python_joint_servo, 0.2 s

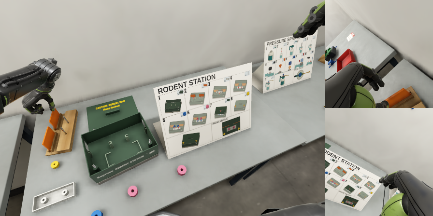R joints 15 99 37 118 104 -99 33, 318 -375 477, 0 0 -100, 100 0 0, 96, tips 15 -12 123, 21 106 124, 4 106 125, -13 107 122, -28 104 102. L joints 86 25 -113 42 70 -84 114, 626 386 109, 0 1 -100, 1 -100 -1, 28, tips 15 -25 124, 24 -68 125, 7 -68 125, -10 -40 66, -21 -39 60. Torso joints 460. Base. Camera 99 -17 626, 64 -13 -76, -20 -98 0
right.servo_j([0.262, 1.727, 0.643, 2.052, 1.820, -1.724, 0.578])
right.gripper.move(0.096)
right.move_thumb(0.015, -0.012, 0.123)
right.move_index(0.021, 0.106, 0.124)
right.move_middle(0.004, 0.106, 0.125)
right.move_ring(-0.013, 0.107, 0.122)
right.move_little(-0.028, 0.104, 0.102)
left.servo_j([1.508, 0.429, -1.970, 0.728, 1.227, -1.474, 1.986])
left.gripper.move(0.028)
left.move_thumb(0.015, -0.025, 0.124)
left.move_index(0.024, -0.068, 0.125)
left.move_middle(0.007, -0.068, 0.125)
left.move_ring(-0.010, -0.040, 0.066)
left.move_little(-0.021, -0.039, 0.060)
torso.move(0.460)
base.move(0.000, 0.000, 0.000)

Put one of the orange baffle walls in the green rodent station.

left.servo_j([1.472, 0.398, -1.964, 0.680, 1.222, -1.453, 1.985])
left.move_thumb(0.015, -0.026, 0.124)
left.move_index(0.024, -0.067, 0.125)
left.move_ring(-0.009, -0.040, 0.066)
